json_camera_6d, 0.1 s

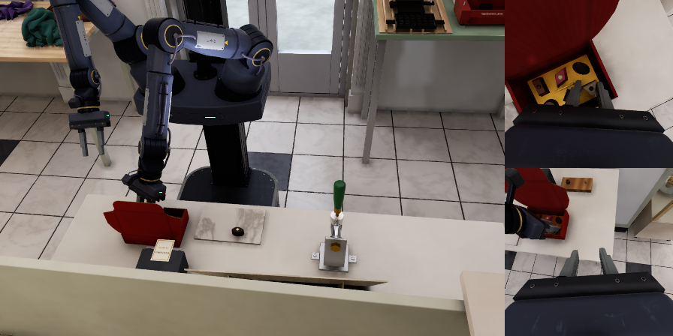R -488 -50 1394, 9 99 7, -100 9 2, 40. L -330 144 1377, -22 90 37, -78 -39 49, 28. Base. Camera 1835, -7 -72 -69
{"right": {"position": [-0.488, -0.050, 1.394], "rotation": [-0.015, 0.069, -0.997, -0.996, 0.089, 0.021], "gripper": 0.040}, "left": {"position": [-0.330, 0.144, 1.377], "rotation": [-0.587, 0.186, -0.788, -0.780, -0.389, 0.490], "gripper": 0.028}, "base": [0.000, 0.000, 0.000]}

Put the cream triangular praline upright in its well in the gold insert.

{"right": {"position": [-0.488, -0.050, 1.394], "rotation": [-0.014, 0.070, -0.997, -0.996, 0.088, 0.020], "gripper": 0.040}, "left": {"position": [-0.330, 0.152, 1.383], "rotation": [-0.587, 0.187, -0.787, -0.780, -0.389, 0.490], "gripper": 0.043}, "base": [0.000, 0.000, 0.000]}
